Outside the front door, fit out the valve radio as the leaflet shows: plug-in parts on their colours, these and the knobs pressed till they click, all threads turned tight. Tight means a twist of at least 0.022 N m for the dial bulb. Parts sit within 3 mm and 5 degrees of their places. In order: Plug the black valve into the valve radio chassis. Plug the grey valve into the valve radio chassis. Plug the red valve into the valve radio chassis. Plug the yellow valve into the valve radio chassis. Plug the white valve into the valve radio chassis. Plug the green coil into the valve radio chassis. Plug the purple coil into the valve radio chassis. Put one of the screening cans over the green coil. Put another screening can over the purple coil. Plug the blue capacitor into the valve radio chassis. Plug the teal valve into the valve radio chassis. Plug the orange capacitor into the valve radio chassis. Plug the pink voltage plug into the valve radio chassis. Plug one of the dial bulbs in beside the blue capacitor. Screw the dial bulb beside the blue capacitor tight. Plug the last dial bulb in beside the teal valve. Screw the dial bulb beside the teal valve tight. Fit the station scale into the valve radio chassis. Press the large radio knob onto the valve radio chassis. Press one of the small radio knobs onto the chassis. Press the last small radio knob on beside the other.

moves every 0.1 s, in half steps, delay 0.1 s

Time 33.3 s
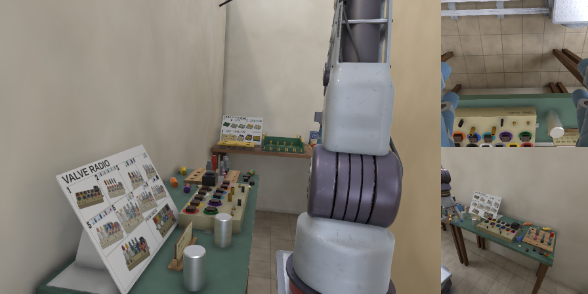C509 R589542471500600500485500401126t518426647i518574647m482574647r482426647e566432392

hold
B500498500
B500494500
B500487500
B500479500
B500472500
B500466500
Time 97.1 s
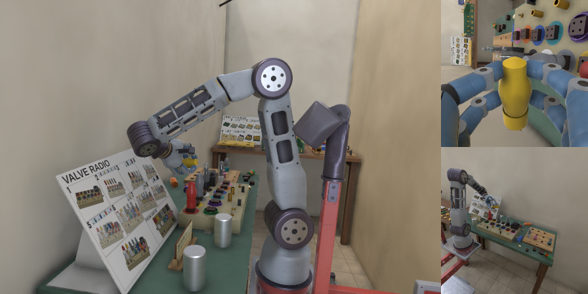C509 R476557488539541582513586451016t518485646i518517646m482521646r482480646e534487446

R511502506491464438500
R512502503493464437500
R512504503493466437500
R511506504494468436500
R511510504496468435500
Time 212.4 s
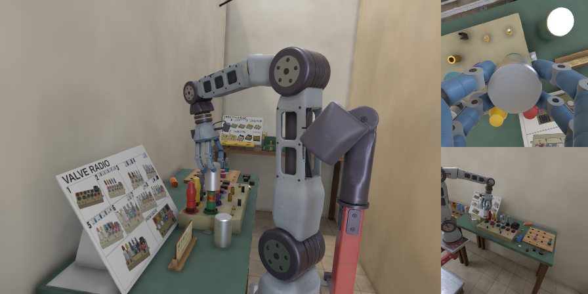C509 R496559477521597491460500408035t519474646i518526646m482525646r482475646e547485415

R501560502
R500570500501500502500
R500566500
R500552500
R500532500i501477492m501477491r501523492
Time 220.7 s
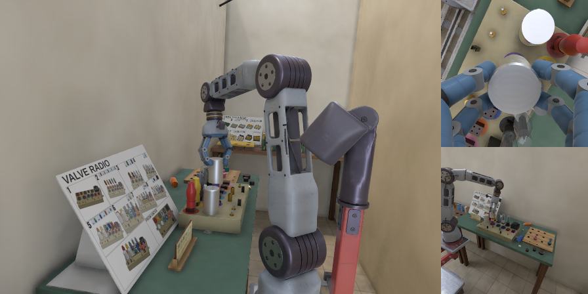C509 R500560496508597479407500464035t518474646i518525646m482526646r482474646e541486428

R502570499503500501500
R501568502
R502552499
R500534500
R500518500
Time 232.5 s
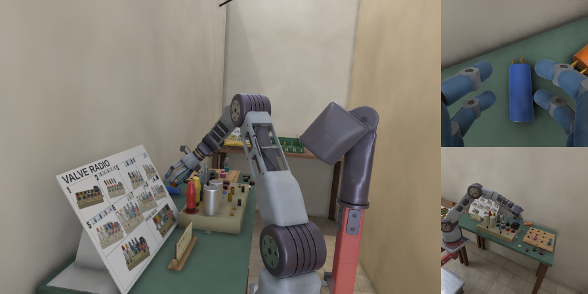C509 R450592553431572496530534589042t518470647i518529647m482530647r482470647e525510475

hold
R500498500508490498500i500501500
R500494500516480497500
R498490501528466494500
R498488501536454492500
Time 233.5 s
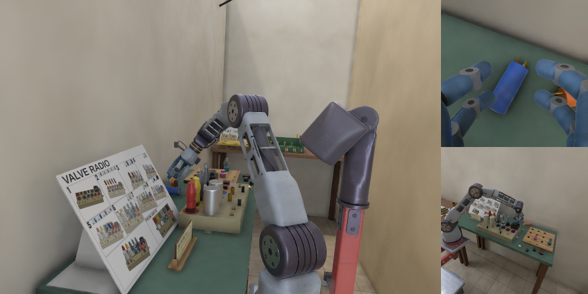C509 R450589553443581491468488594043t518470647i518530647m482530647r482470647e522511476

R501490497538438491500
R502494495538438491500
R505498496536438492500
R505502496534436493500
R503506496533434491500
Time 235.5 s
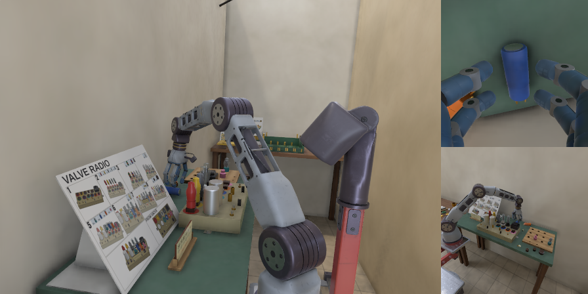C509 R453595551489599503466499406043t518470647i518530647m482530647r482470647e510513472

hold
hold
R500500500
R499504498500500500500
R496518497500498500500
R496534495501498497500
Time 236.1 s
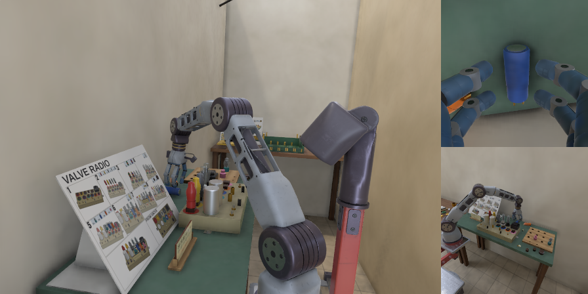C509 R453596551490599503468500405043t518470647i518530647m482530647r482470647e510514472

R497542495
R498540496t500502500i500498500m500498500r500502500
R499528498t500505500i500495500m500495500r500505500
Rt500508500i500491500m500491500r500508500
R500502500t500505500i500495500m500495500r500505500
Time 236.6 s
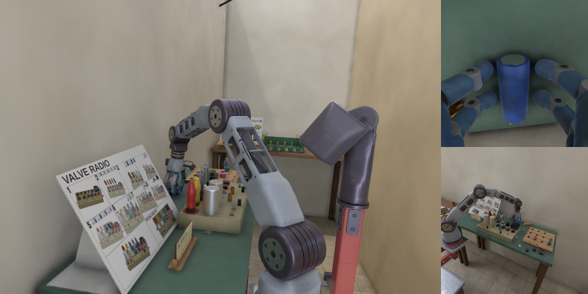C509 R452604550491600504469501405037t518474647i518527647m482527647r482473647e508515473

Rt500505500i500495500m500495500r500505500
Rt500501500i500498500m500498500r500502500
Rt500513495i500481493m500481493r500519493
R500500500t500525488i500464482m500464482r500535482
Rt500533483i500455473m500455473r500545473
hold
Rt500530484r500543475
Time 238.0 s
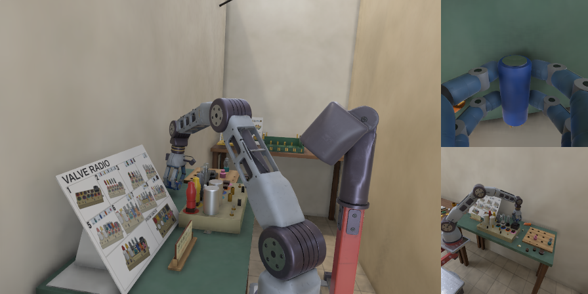C509 R452594550488599498461494408025t518480645i518521646m482521646r482479645e510515474

R504410505461556516500
R510416507459558517500
R515424508459556517500
R526434512461554516500
R536446516461554516500
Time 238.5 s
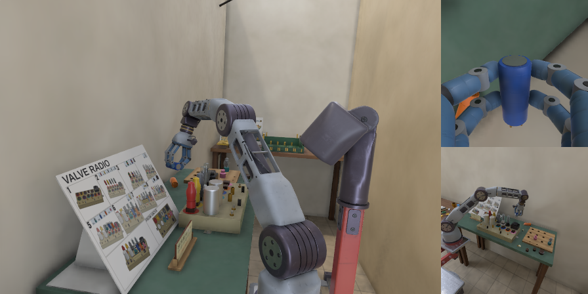C509 R454572551468592476427460445025t518480645i518521646m482521646r482479645e517519482

R551462514460554514500
R562472504458554515500
R567478493459554517500
R568480486459554517500
R566482480458554518500
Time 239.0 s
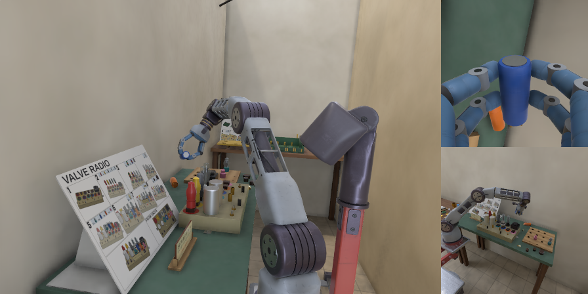C509 R467563552443575468420440501025t518480645i518521646m482521646r482479645e531513481

R565482478458554518500
R565484474458552518500
R563484470458552518500
R562484467457552520500
R562484462457550520500
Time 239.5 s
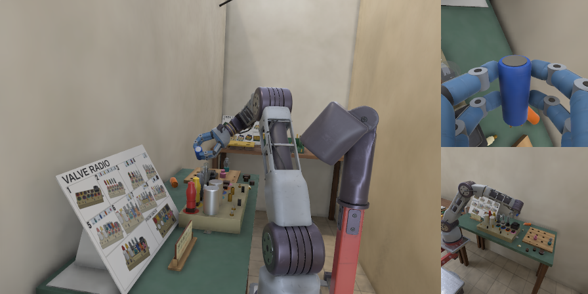C509 R483558545418553476445441559025t518480645i518521646m482521646r482479645e545501468

R562486458457550522500
R559488452458550524500
R557494447461548525500
R551506445461546525500
R545532450461546525500
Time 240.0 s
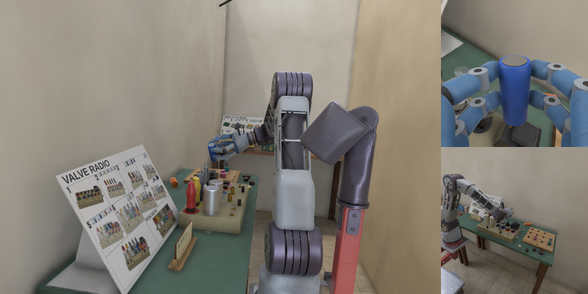C509 R498555534404529501490463592025t518480645i518521646m482521646r482479645e553492449

R534558460462546527500
R522580472464544528500
R512586483470538525500
R504576494479524516500
R501554497492510506500
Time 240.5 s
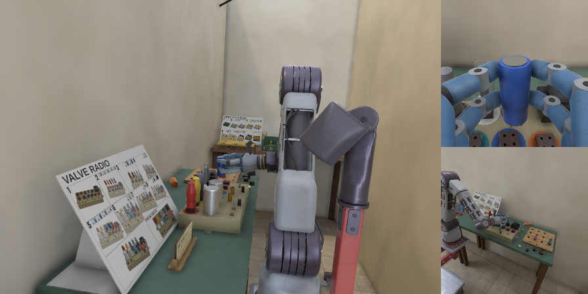C509 R504571527406511531531495595025t518480645i518521646m482521646r482479645e555492449

R499528498498502501500
hold
R500500500500500500500
hold
R500502500
R499506503
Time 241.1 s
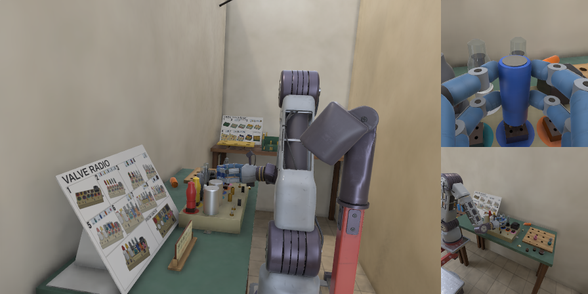C509 R504576527406511533533497594025t518480645i518521646m482521646r482479645e556493452

R499512503498502501500
R501512502
R500510500
R500508500
R499508498
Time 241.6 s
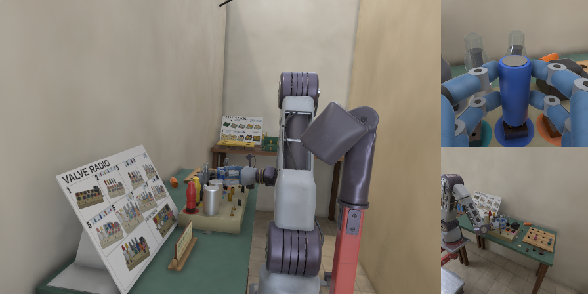C509 R504579528407510534534498594025t518480645i518521646m482521646r482479645e556494454

R500508500
R500508500
R500508500
hold
hold
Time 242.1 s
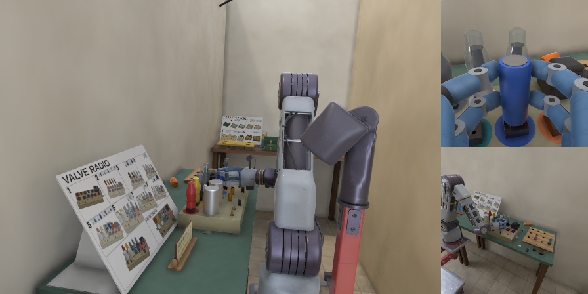C509 R504579528406510534534498594025t519480645i518522646m482521646r482479645e556494455

hold
R500510500
R500516500
R500522500
R498522501
R498520501499500498500
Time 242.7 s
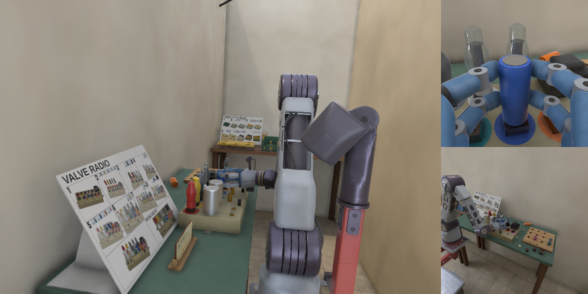C509 R504582528406510534534498594025t519480645i518522646m482521646r482479645e556495457

hold
hold
R498506501500502500500t500523489i500465482m500465482r500534483
R500500500t500508497i500487496m500487496r500513496
Rt500499500i500500501m500500501r500500501
R498500501500500500500i500501500m500501500
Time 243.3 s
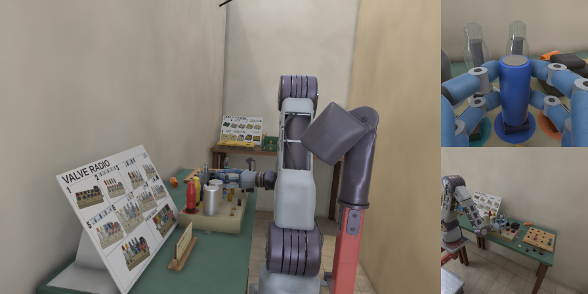C509 R504581527406509534534498594027t519479645i518522646m482522646r482479646e557495457

Rr500499500
R502500499t500500499i500500499m500500499
R517492494t500498500i500502500m500502500r500498499
R536482487t500497500
R560474481
R573474477i500502500m500502500r500498501
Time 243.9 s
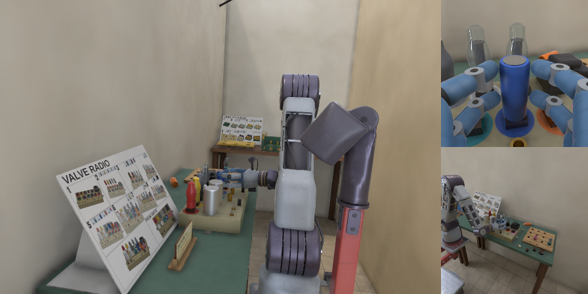C509 R509579526406509534534498594034t519476645i518525646m482525646r482476646e559494453

R571486482t500499501m500502500r500498501
R556500492t500498501m500502500r500498501
R530508499
Rr500499500
hold
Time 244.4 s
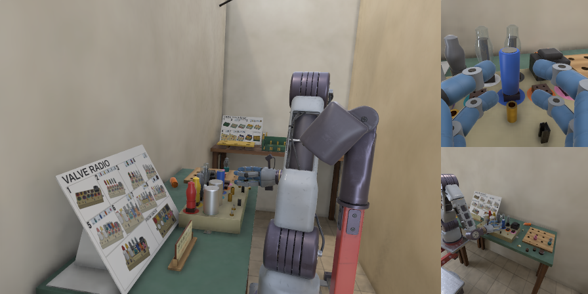C509 R523578523406509534534498594038t519473646i518527646m482527647r482473647e564494452

hold
R500500500 B500497500
B500490500
B500479500
B500467500
B500456500
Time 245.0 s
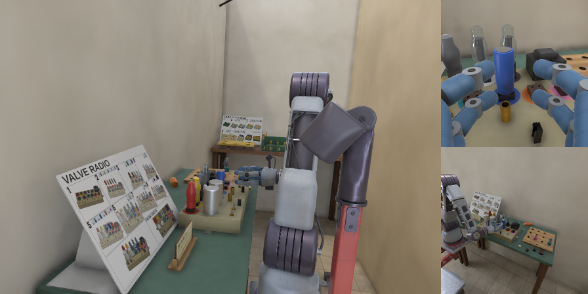C509 R524578528406509534534498594038t519473646i518527646m482527647r482473647e565494459

B500448500
B500441500
B500435501
B500431501
B499429500
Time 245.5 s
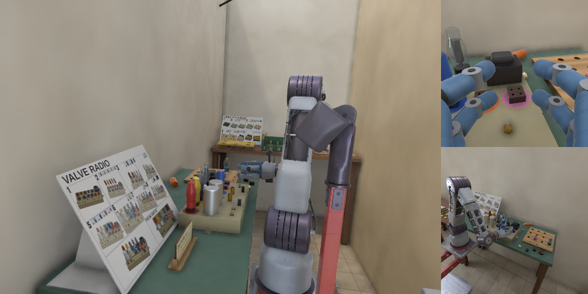C509 R528578557406509534534498594038t519473646i518527646m482527647r482473647e570494489

B499429500
B500431500
B500435501
B500441500
B500449500
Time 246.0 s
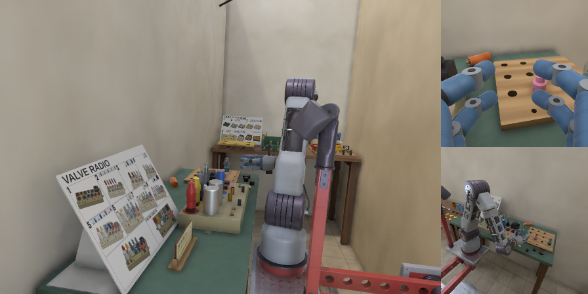C509 R533578592406509533533498594038t519473646i518527646m482527647r482473647e575494523

B500458500
B500468500
B500478500
B499489500
hold
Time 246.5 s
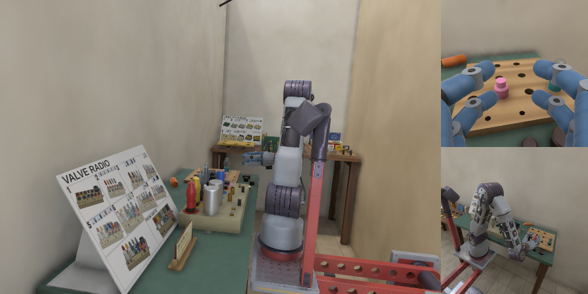C509 R536578609406509533533498594038t519473646i518527646m482527647r482473647e578494538

hold
hold
hold
R496500511502490495500i500499500m500499500r500501500
R491500524503480488500t500502499i500497499m500497499r500504499
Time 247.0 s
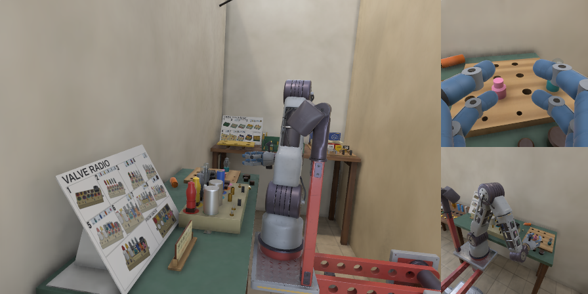C509 R536578609406510533533498594038t519473646i518527646m482527647r482473647e578494539

R487500539506466480500t500508498i500488497m500488497r500512497
R484498547508456474500t499500500i500499500m500498500r500502500
R482498550510450469500t500506499i500491498m500491498r500509498
R480498551512448464500t500497502i500505502m500505502r500494502
R481498549515448460500t500498501m500505501r500495501
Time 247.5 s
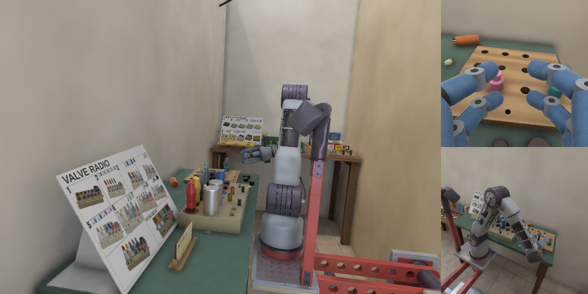C509 R532578619404529501497488599025t518478645i518520645m482519645r482481645e576499550

R480498547516450459500
R478496543518452458500
R476496542520454458500
R476498542524456456500
R475498540525458455500
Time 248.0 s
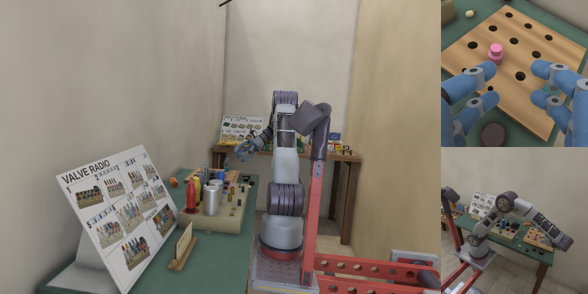C509 R528578630429564471450483585034t518475646i518525647m482525646r482475646e566506561

R474498539529460453500
R472500539532462454500
R470500540534464455500
R468500539537468456500
R464502537538472458500
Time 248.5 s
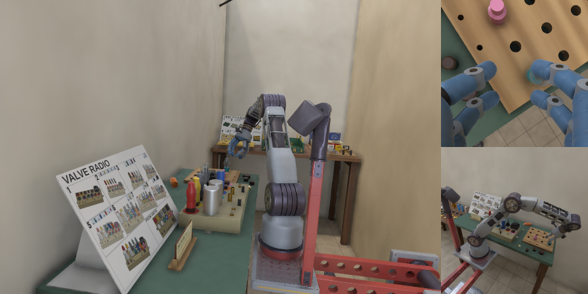C509 R522579640471592475419490558034t518475646i518525647m482525646r482475646e553508563

R463502535538474463500
R464504528532480470500
R470502516524486480500
R483504506513494490500
R494500501
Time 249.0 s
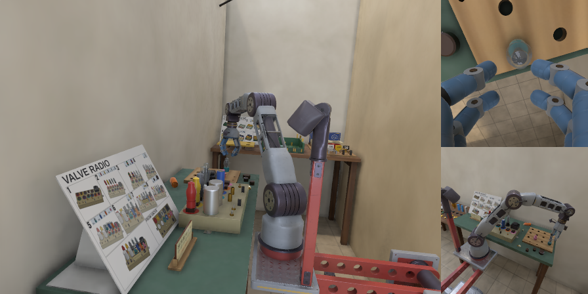C509 R514580648499600499409500541034t518475646i518525647m482525646r482475646e544507559

R500500500502500499500
R499500498
hold
R499502498
R497514499
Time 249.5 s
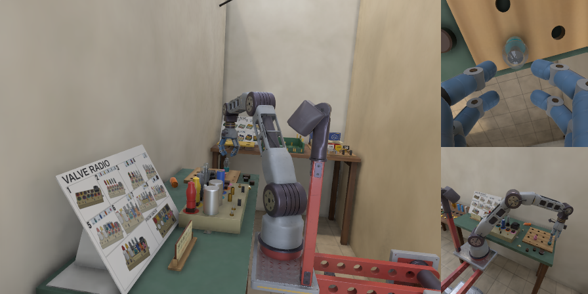C509 R514580648500600500409500541034t518475646i518525647m482525646r482475646e544507559

R495526498
R495530498
R499526498502500499500t500501500i500498500m500499500r500501500
R500520500t500505500i500495500m500496500r500504500
R500510500i500495500
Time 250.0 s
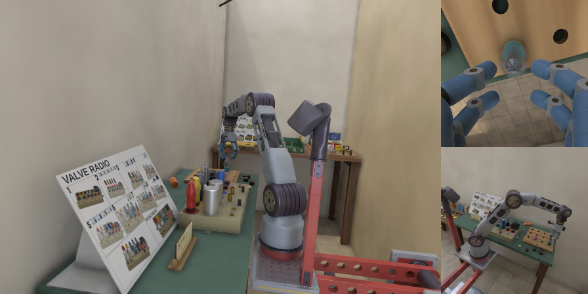C509 R514586647500600500409500541033t518475646i518524647m482525646r482475646e543507559

Rt500505500i500495500m500496500r500504500
Rt500505500i500495500m500496500r500504500
Rt500505500i500495500m500496500r500504500
Rt500502500i500495500m500496500r500504500
Rt500499499i500500499m500496500r500504500
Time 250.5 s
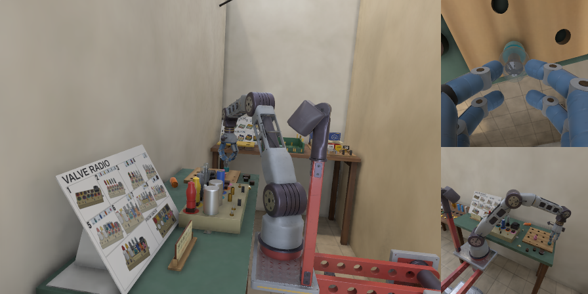C509 R513586647500600501409500541020t518482647i518519647m482519646r482481646e543507559

Ri500500499m500496500r500504500
Rm500496500r500504500
Rt500499500m500496500r500504500
Rm500496500r500504500
Ri500498500m500499500r500501500
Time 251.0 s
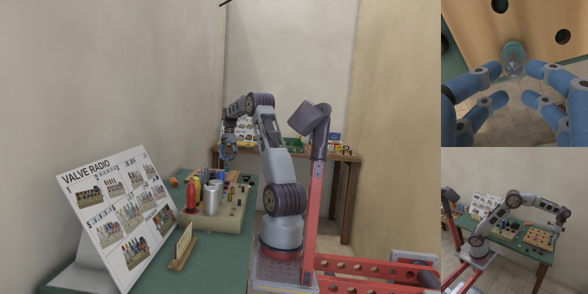C509 R513586647500600501409500541022t518480646i518519647m482513646r482487646e543507559

Rt500516494i500476490m500479489r500521489
Rt500531484i500457473m500461472r500539472
Rt500539475i500450459m500454459r500546459
Ri500451460m500459464r500541464
Rr500541464
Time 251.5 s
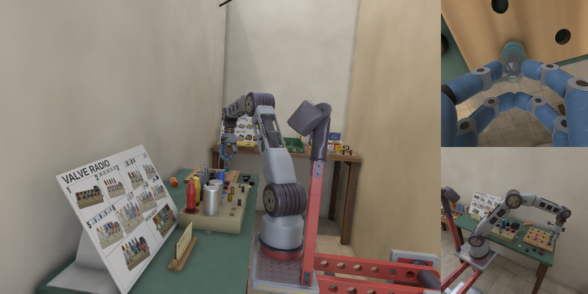C509 R513586647500600501409500541015t518483645i518515645m482504642r482496642e543507559

R499500498i500450460m500459465r500541465
hold
hold
hold
R500478500
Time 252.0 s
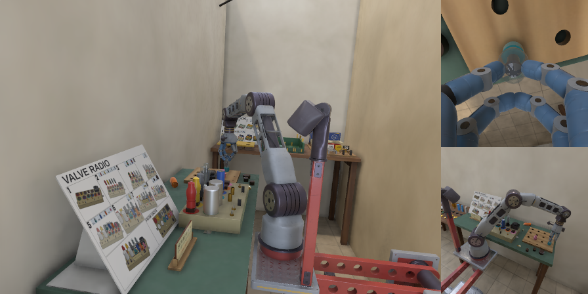C509 R513586647500600501409500541015t518483645i518515645m482504642r482496642e543507559

R498456496
R493442479500494500500
R484446457500486500500
R472450425500478500500
R461456397497472499500
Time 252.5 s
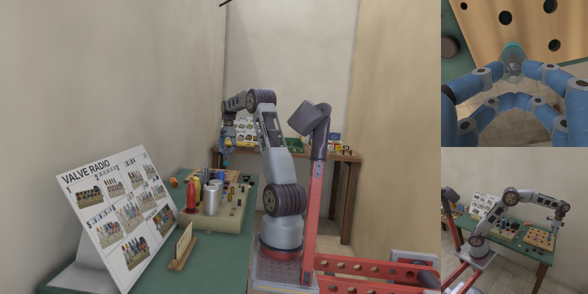C509 R510574639500600501406500533015t518484645i518515645m482504642r482496642e544501551

R455464380497468499500
R457468374498466501500
R461470373498462501500
R464468371498460501500
R470468370498460501500
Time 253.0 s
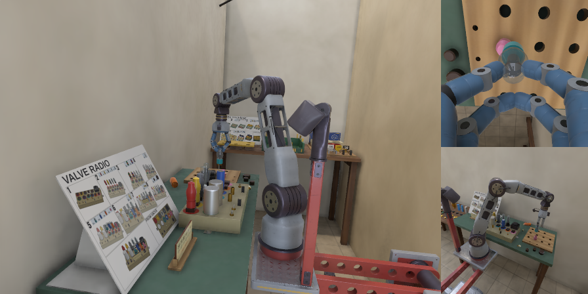C509 R500566607500600500400500502015t518484645i518515645m482504642r482496642e547490526

R477464370498458501500
R481464370498456501500
R483462369498456501500
R487462369498456501500
R492462369497456499500
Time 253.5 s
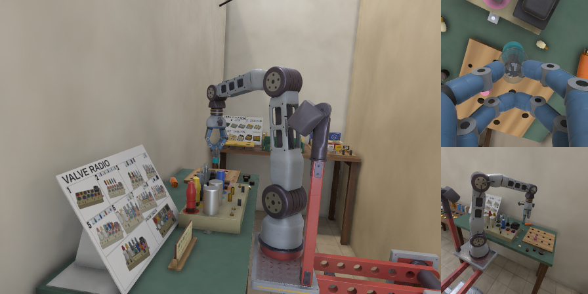C509 R496557573500600501407500464015t518484645i518515645m482504642r482496642e559485503

R495460370497456499500
R495458370498456501500
R496456369498456501500
R497458371498458501500
R500456377497462499500
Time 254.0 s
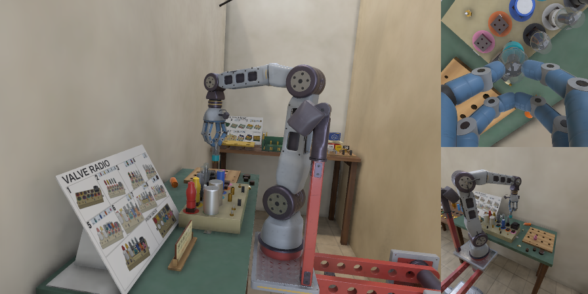C509 R495546540500600501427500432015t518484645i518515645m482504642r482496642e576486490

R505458387497466499500
R506478409497472499500
R506504429498478501500
R504548447498478501500
R505584463498476501500
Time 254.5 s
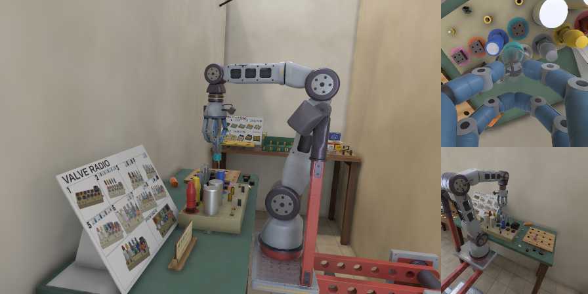C509 R497545518500600501446501416015t518484645i518515645m482504642r482496642e587488490

R502608477497476499500
R501608488497478499500
R500588496498484501500
R502560499
R500528500
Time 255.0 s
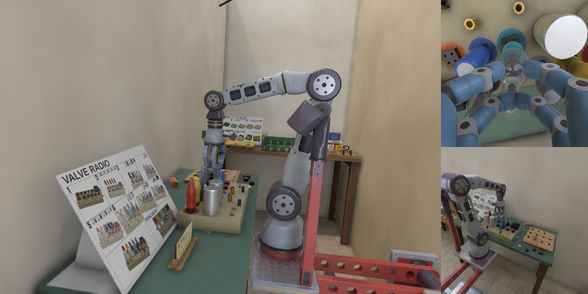C509 R497569514500600499460499408015t518484645i518515645m482504642r482496642e587487491

hold
R500500500
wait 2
R504506503
R509514505501502502500
R506514504
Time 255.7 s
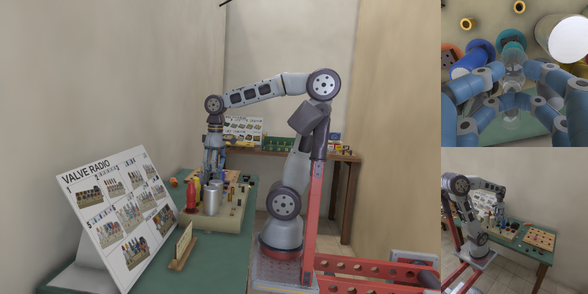C509 R498571515500600499460499408015t518484645i518515645m482504642r482496642e587487491

R503508501
R500508500
R500508500
R500512500
R500516500
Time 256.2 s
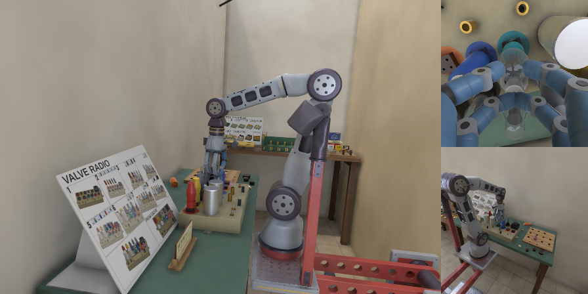C509 R498573515499600500459499409015t518484645i518515645m482504642r482496642e587487491

R500516500
Rt500536478i500450459
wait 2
R500510500
R500514500
R500518500
